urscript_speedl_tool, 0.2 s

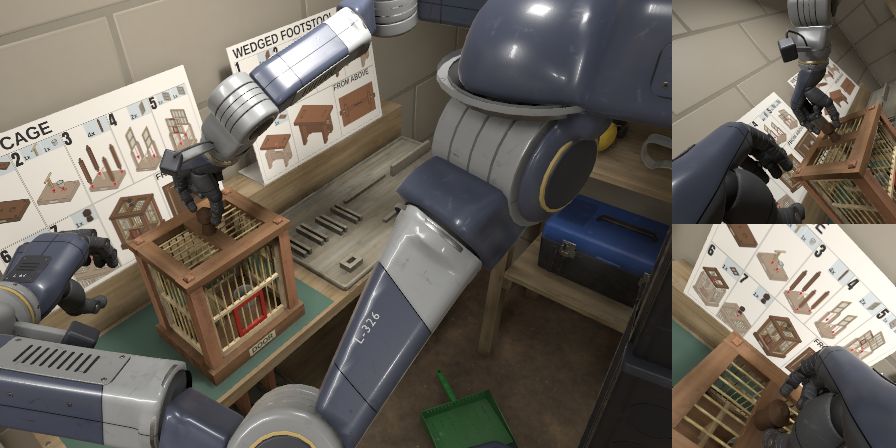R -236 487 680, -3 100 4, -79 -5 61, 23, tips 15 20 124, 15 74 125, 6 44 73, -10 40 65, -22 38 58. L -315 444 482, 5 82 57, -7 57 -82, 34, tips 15 -22 124, 21 -71 126, 4 -71 126, -13 -72 122, -28 -74 109. Base. Camera 751, -3 61 79, 100 5 0

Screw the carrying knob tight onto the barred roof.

speedl(in_tool([0.000, -0.001, -0.010, 0.00, 0.00, 0.00]), a=5) # right
rq_move(193) # right
set_thumb([0.000, 0.000, 0.000]) # right
set_index([0.000, 0.000, 0.000]) # right
set_middle([0.000, 0.000, 0.000]) # right
set_ring([0.000, 0.000, 0.000]) # right
set_little([-0.005, 0.007, 0.008]) # right
speedl(in_tool([0.000, 0.000, 0.000, 0.00, 0.00, 0.00]), a=5) # left
rq_move(162) # left
set_thumb([0.000, 0.000, 0.000]) # left
set_index([0.000, 0.000, 0.000]) # left
set_middle([0.000, 0.000, 0.000]) # left
set_ring([0.000, 0.000, 0.000]) # left
set_little([0.000, 0.000, 0.000]) # left
set_base([0.000, 0.000, 0.00])
